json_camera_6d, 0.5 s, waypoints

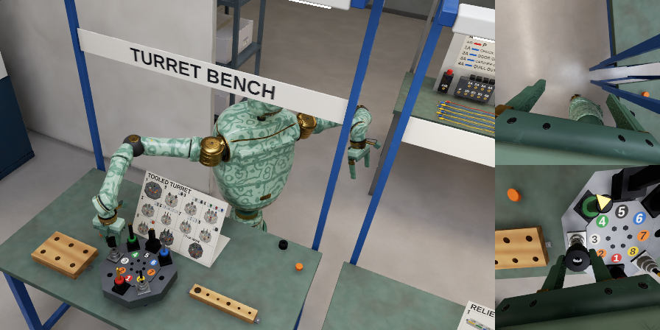R -533 298 1672, -7 78 62, 96 22 -16, 41. L 510 24 1914, 18 88 44, -68 43 -60, 110. Base. Camera 1511, 7 -78 -63
{"right": {"position": [-0.533, 0.298, 1.672], "rotation": [0.261, -0.585, 0.768, 0.963, 0.218, -0.161], "gripper": 0.041}, "left": {"position": [0.510, 0.024, 1.914], "rotation": [0.715, 0.185, -0.675, -0.675, 0.434, -0.596], "gripper": 0.110}, "base": [0.000, 0.000, 0.000]}

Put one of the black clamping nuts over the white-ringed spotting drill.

{"right": {"position": [-0.536, 0.328, 1.695], "rotation": [0.273, -0.587, 0.762, 0.959, 0.234, -0.163], "gripper": 0.031}, "left": {"position": [0.510, 0.024, 1.914], "rotation": [0.716, 0.184, -0.674, -0.675, 0.428, -0.601], "gripper": 0.110}, "base": [0.000, 0.000, 0.000]}
